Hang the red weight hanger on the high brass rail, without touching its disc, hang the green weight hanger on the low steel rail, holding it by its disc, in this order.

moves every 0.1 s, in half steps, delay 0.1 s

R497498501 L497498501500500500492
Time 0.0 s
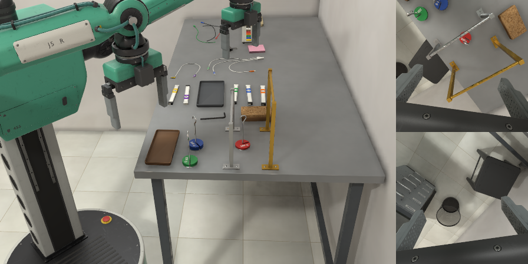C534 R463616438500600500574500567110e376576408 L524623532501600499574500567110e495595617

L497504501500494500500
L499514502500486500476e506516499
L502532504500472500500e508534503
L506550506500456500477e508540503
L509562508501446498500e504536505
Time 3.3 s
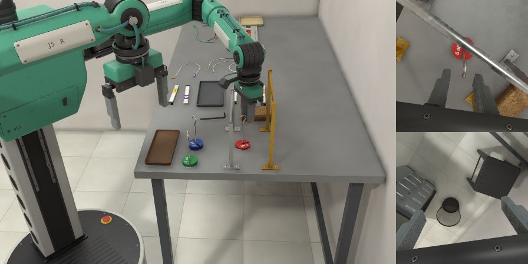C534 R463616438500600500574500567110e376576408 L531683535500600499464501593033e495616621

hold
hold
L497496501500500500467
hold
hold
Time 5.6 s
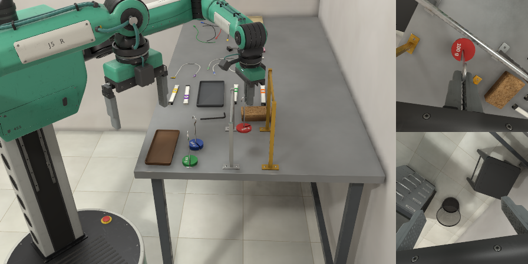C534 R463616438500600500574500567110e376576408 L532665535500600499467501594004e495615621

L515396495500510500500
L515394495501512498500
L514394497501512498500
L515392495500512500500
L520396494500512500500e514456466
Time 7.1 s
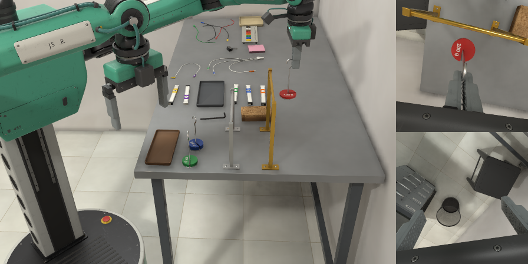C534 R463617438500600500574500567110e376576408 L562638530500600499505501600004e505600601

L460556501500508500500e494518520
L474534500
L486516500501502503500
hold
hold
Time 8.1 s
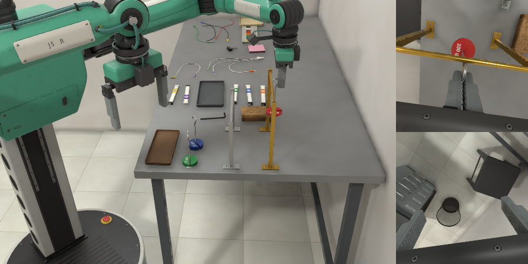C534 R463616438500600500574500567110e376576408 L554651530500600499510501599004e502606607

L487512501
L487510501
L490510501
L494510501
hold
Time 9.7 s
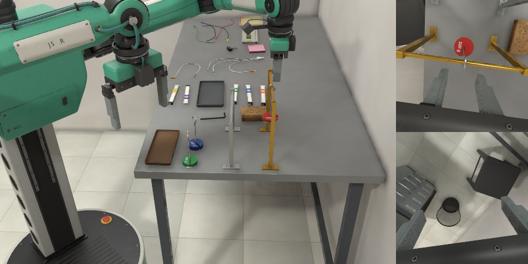C534 R463616438500600500574500567110e376576408 L548643529497600500514500599040e502604607

L400536461507534526508
L399548462509534527500
L399550465509532527508
L400552463512532526500e519496451
L402552464514532523505e520492442
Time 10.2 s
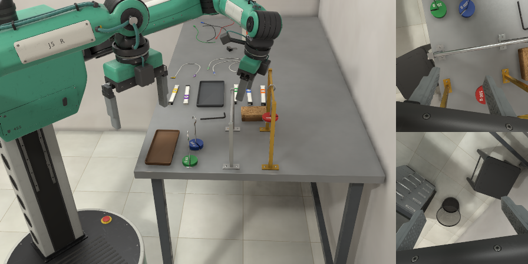C534 R463616438500600500574500567110e376576408 L522652518476596512544500590064e505604600

L405556466515532521500e522498431
L411560468515532521500e521502426
L419566471516534520500
L427570470515534517500
L439580476515532517500
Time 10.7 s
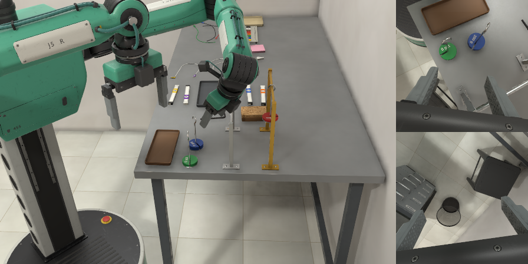C534 R463617438500600500574500567110e376576408 L499668509465587534569499573069e511603582

L453588485516530515500
L467590496516526512500e507538422
L476580504514522509500e503532436
L484558507507514504500
L487536509503506502500
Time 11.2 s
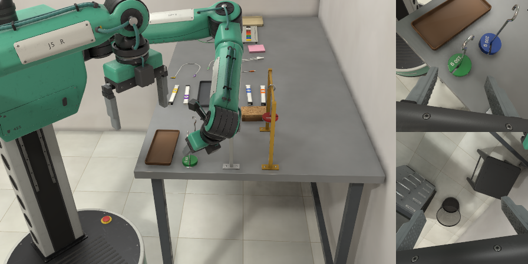C534 R463617438500600500574500567110e376576408 L488691506466576556585500552069e513612561

L493516507
hold
hold
hold
L492510509
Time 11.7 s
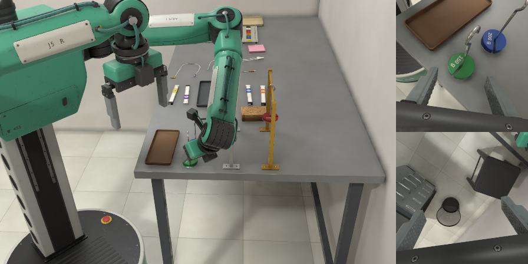C534 R463616438500600500574500567110e376576408 L487696507467575558587500550069e513615559

L486522522500502500500
L481534530
L479538534
L481534530
L484524521
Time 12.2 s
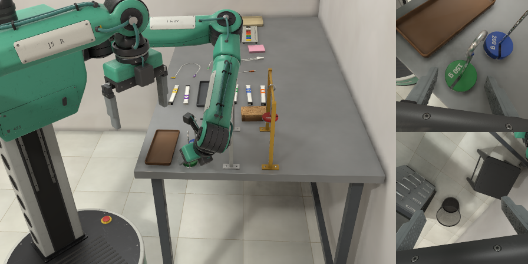C534 R463616438500600500574500567110e376576408 L483704513467575558587500549069e513618562

L491516511
L494510506
L496504502
hold
L496504502500500500460
L496504502500500500460
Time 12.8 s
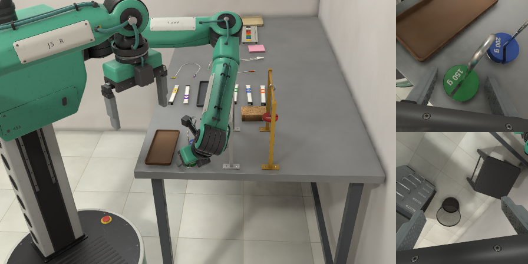C534 R462616438500600500574500567110e376576408 L482707515467575558587500549068e513620563

L496504502500500500460
L498504503500498500460
L498504503500498500490
L498504503500500500490
L498496503500500500490
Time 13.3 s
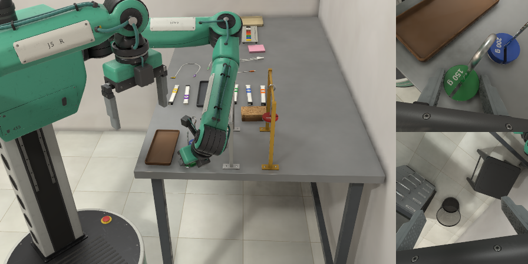C534 R462616438500600500574500567110e376576408 L482707515467575558587500549049e513620563

L498484503e502488501
L497470501
L497458498
L497458498
L498464499
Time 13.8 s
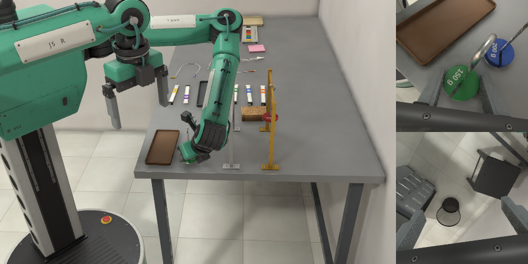C534 R463616438500600500574500567110e376576408 L482702516467575558587500549049e513617565

L499478502
hold
L497496501
hold
hold
L503494502500508500500
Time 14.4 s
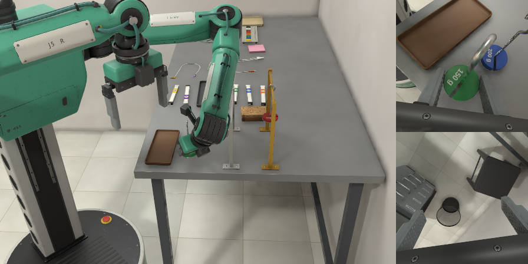C534 R463616438500600500574500567110e376576408 L482698516467575558587500549049e513615566

L508490505500516500500
L515484510500528500500
L522482514500538500500
L525480516501544498500e500482486
L527478517501546498500e499480487
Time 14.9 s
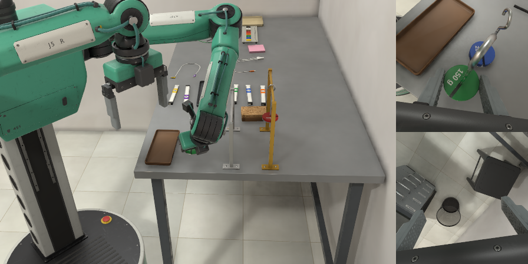C534 R463616438500600500574500567110e376576408 L486695517478575563595501532049e513614565

L526478514500546500500e499482494
L526478514500546500500e498486499
L528478513500548500500e499482502
L528480513500548500500
L527480510500546500500
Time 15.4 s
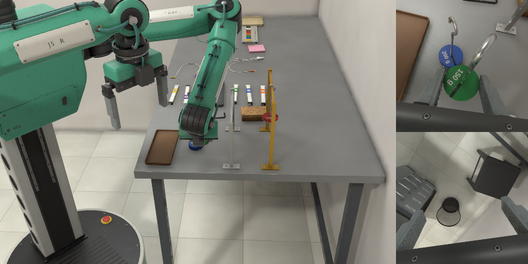C534 R463616438500600500574500567110e376575408 L494690521507575566599500489049e513609566

L529480511501546498500
L530478512501548498500
L529478514500548500500
L527482517500546500500
L525484520500546500500e492488550
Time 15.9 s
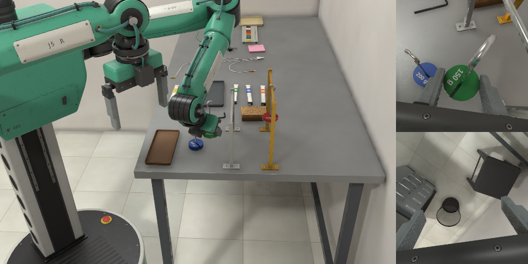C534 R463616438500600500574500567110e376575408 L502686525535575557585500448049e512605572

L524488522500546500500e489492555
L522494521500548500500e488498561
L521502520500548500500e486512567
L520508517500546500500e484532578
L521516516498542499500e479550586
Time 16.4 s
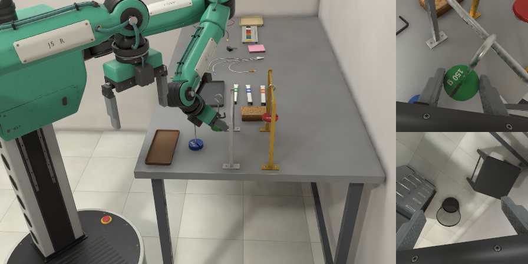C534 R463616438500600500574500567110e376576408 L509684530556574537555500417049e509605589

L519522514498538499500e475554581
L514520511500530500500e478540562
L510514506500520500500
hold
L500500500
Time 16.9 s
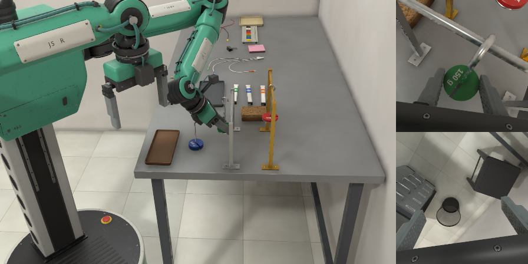C534 R463616438500600500574500567110e376576408 L515689534564574518528500404049e504615607

hold
hold
hold
hold
L506502499
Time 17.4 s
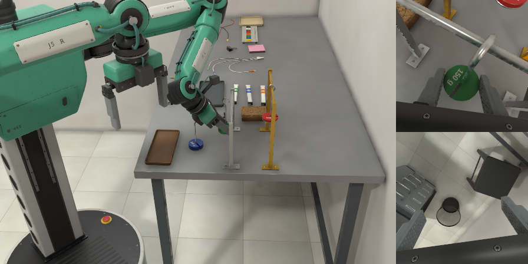C534 R463616438500600500574500567110e376576408 L515690534564574518527500404049e503615607

L513508499e501510498
L515512498e501516503
L513512499
L507510500
L506510499
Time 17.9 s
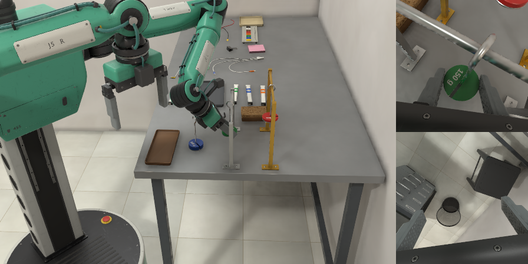C534 R463617438500600500574500567110e376576408 L518693533564575518527500404049e503618607

L501510498
L498510499
L497504501
hold
hold
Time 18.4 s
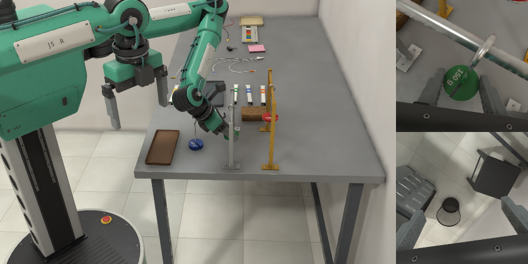C534 R463616438500600500574500567110e376576408 L520696533564574518527500404049e504618606

L497498501498500499521
L496496500
L488486497
L477474495
L461458490
